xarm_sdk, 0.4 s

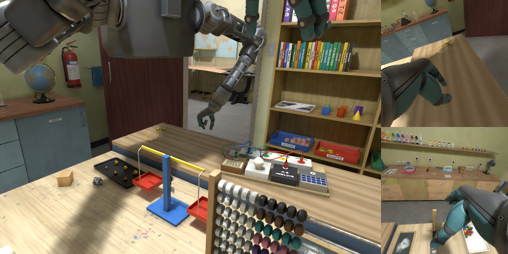R 616 -205 565, 10 44 -89, 98 -19 1, 96, tips 15 -12 123, 21 106 124, 4 106 125, -13 107 122. L -32 349 116, -2 26 -97, 92 38 8, 12, tips 15 -27 124, 15 -66 125, 6 -44 74, -10 -41 66. Base. Camera 801 -549 539, -69 64 -33, 68 74 2
right.set_servo_cartesian([616.1, -204.8, 565.2, 179.1, -26.5, 79.5])
right.set_gripper_position(850)
right.move_thumb(14.9, -12.0, 123.1)
right.move_index(21.1, 105.6, 124.2)
right.move_middle(3.9, 106.3, 125.3)
right.move_ring(-12.5, 106.7, 121.6)
left.set_servo_cartesian([-32.1, 349.3, 115.7, 175.4, -14.2, 113.8])
left.set_gripper_position(111)
left.move_thumb(15.3, -27.4, 124.2)
left.move_index(15.2, -66.0, 125.3)
left.move_middle(6.4, -43.8, 74.2)
left.move_ring(-10.0, -40.5, 66.3)
base.move(0.0, 0.0, 0.0)

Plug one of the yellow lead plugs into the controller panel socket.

right.set_servo_cartesian([616.1, -204.8, 565.4, 179.1, -26.6, 79.5])
left.set_servo_cartesian([-131.7, 336.6, 95.3, 178.0, -27.2, 110.5])
left.set_gripper_position(112)
left.move_thumb(15.3, -27.5, 124.2)
left.move_index(15.1, -65.7, 125.3)
left.move_middle(6.3, -43.8, 74.4)
left.move_ring(-10.0, -40.5, 66.4)
base.move(0.1, -0.1, 0.0)
